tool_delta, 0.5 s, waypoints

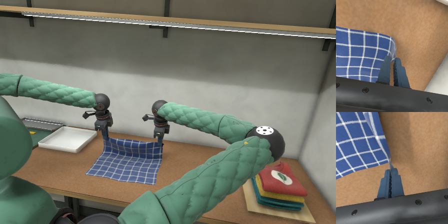R -1 562 1045, 3 97 22, 15 -22 96, 2. L -294 562 1081, 3 98 22, 15 -22 96, 9. Base. Camera 680, 3 35 94, 100 -7 0

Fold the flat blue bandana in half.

R500446486485500500498 L501445485486499500497 B500500500
